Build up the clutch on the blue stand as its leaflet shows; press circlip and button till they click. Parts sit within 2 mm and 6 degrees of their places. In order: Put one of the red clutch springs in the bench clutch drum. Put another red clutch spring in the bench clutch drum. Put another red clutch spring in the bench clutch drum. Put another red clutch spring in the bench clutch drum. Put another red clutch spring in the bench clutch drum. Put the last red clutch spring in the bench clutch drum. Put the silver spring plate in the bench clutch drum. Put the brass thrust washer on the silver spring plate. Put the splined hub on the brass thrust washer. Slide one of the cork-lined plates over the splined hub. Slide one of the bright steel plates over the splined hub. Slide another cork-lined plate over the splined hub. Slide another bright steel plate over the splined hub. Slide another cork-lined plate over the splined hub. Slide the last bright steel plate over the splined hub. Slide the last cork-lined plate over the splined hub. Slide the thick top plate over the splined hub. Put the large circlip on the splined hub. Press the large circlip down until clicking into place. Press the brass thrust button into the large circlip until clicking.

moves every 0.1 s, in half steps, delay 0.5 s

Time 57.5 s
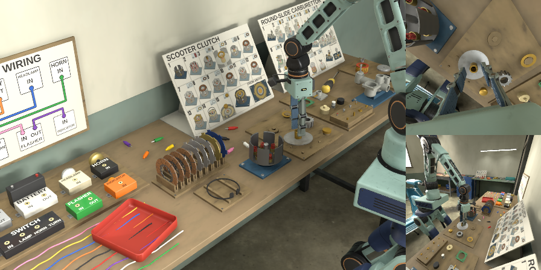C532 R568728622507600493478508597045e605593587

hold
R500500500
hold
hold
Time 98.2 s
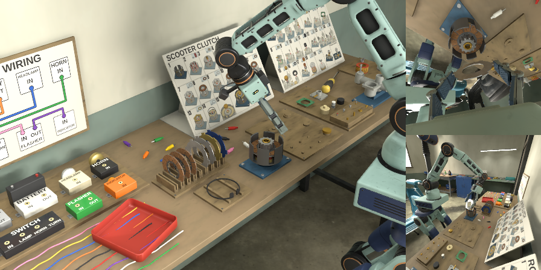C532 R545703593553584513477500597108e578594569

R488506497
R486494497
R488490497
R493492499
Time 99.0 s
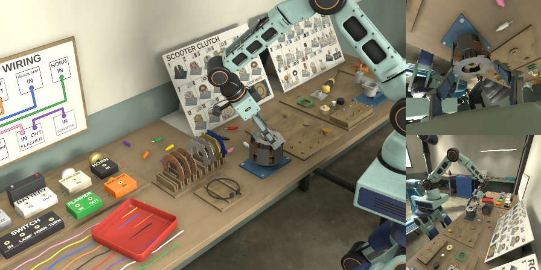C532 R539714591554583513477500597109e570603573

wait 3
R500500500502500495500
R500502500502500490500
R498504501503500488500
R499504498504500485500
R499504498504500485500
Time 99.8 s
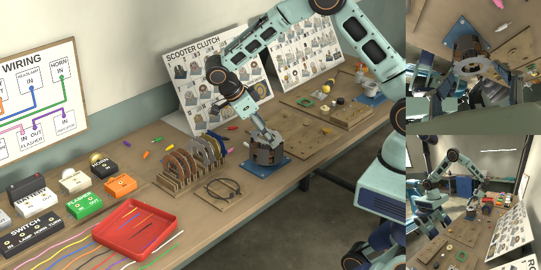C532 R538713591554583513477500597108e569603573

R497508499503500488500
R500516500503500492500
R500524500502500495500
R500528500
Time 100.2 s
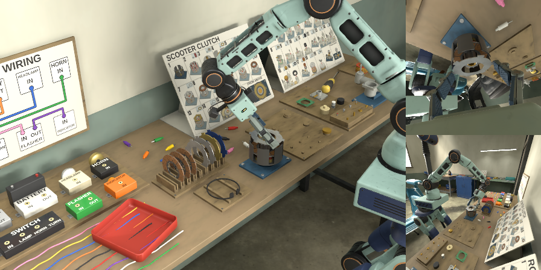C532 R538714591559579514477500597108e566606572

R500528500
R500524500
R500518500
R500510500
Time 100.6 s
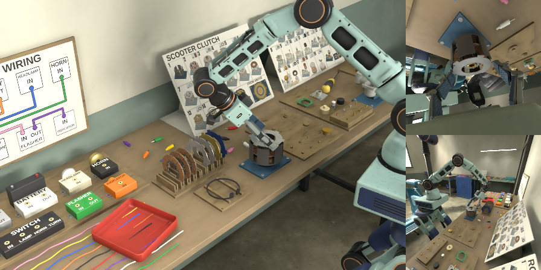C532 R538715591566573516477499597108e561611572

hold
hold
R500498500500500500510
hold
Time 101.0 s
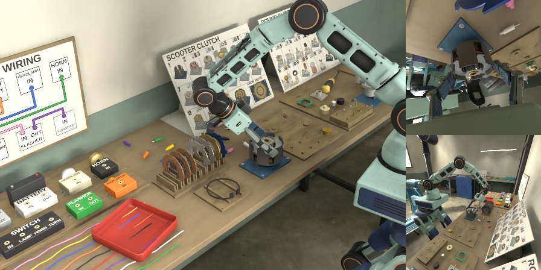C532 R538721591567572516477499597108e558615573

R500498500
R500498500
hold
hold
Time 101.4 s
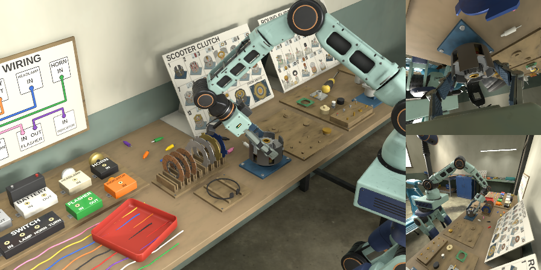C532 R538723591567572516477500597108e557616573

hold
R500482500499500503500
R498460501497498503500
R495436498498496505500
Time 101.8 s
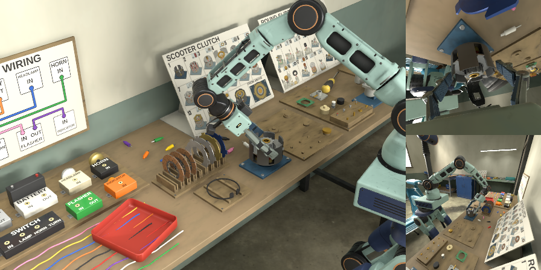C532 R538722591567572516477500597119e558616573

R485422496495494509500
R456436484491490515500
R423462474489484520500
R403484468488482523500
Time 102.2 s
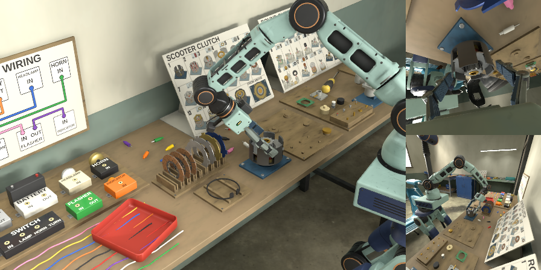C532 R538719591566573516477500597119e559614573

R401494467486482523500e489512500
R402500466487482525500
R401502467487482525500
R401500467487482525500
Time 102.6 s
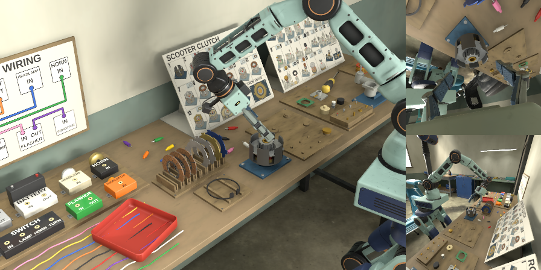C532 R531705589558580516470502595119e565605570

R401500467485482526500
R401498467485482526500
R401500467487482525500
R402502466488482527500
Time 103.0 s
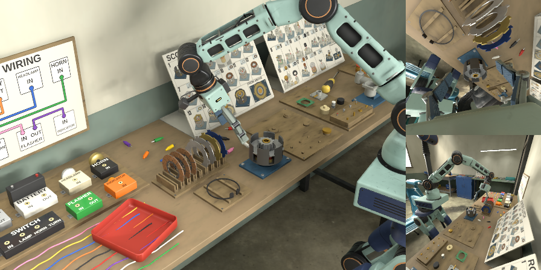C532 R509704581540590515457505590119e562607569

R408506468488482527500
R431520478488484523500
R454534485490488517500
R475534493494494511500
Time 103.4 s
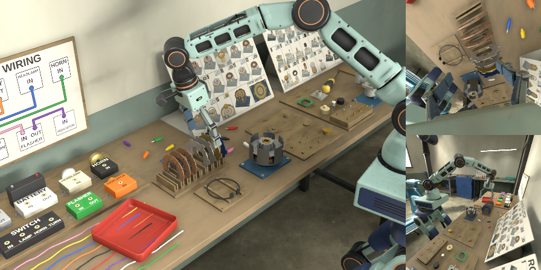C532 R488703574522597509444505582119e558612568

R492526497497496508500
R500514500
hold
hold
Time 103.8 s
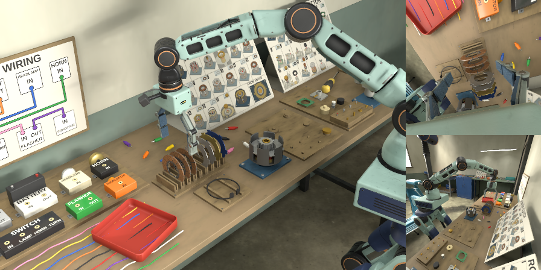C532 R471706568505600502433502574119e553618568

hold
hold
hold
hold
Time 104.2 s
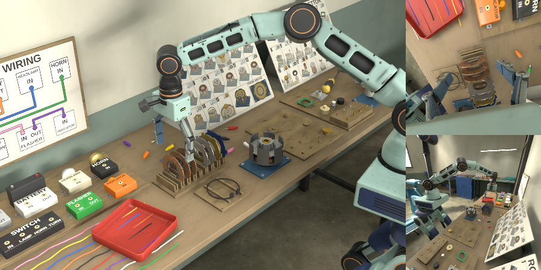C532 R469710567500600500431500573119e553619569

R500520500503500501492
R499540498503500503500
R499552498503500503500
R500552500
R500540500e495516509
R502528499e497512508
R500512500e499504503
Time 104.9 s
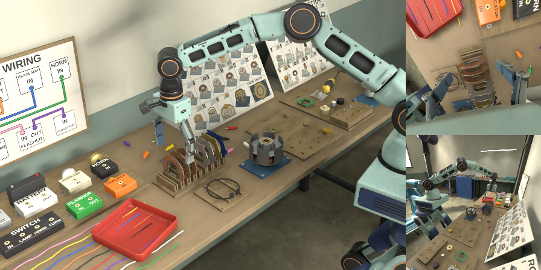C532 R469713567499600501431499573116e553619569

R500504500
R500500500
R500500500500500500482
hold
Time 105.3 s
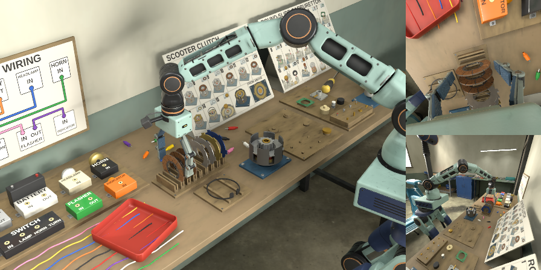C532 R469723567498600502431497573111e552622570

hold
hold
hold
hold
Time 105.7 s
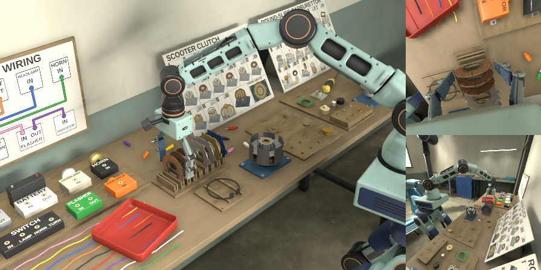C532 R469724567498600502431497573111e551623571

R500500500500500500496
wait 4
R500480500
R500458500502502499500
R500428500
R500410500501504497500
R506396504502504495500
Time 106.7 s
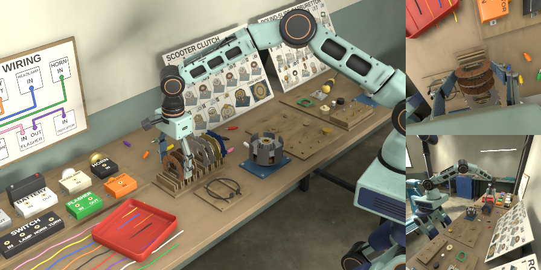C532 R469724567498600502431497573096e551623571

R518402507503506492500
R551430517505512487500
R582466528507516482500
R598490536508518479500e540464511
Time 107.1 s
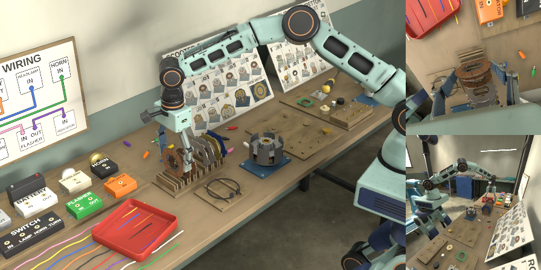C532 R469716567498600503432497573096e553619569

R602500534508518479500
R605506535510518478500
R605506535510518478500
R602508534508518479500
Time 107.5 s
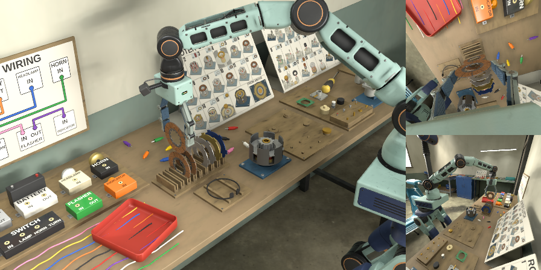C532 R474696569504600505436498577096e557611566

R602506534508520479500
R605506535510520478500
R607506534510518478500
R605506535508518479500
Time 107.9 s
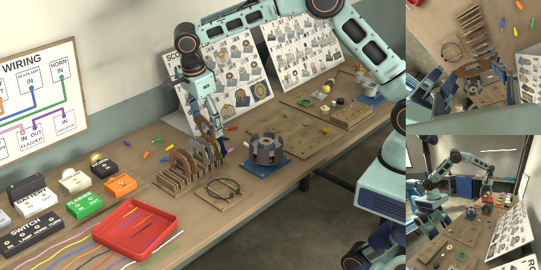C532 R496695576519598511447501585096e566603568

R602508534508518479500
R592518532508518479500
R577530526508514483500e505504517
R541546513504508489500
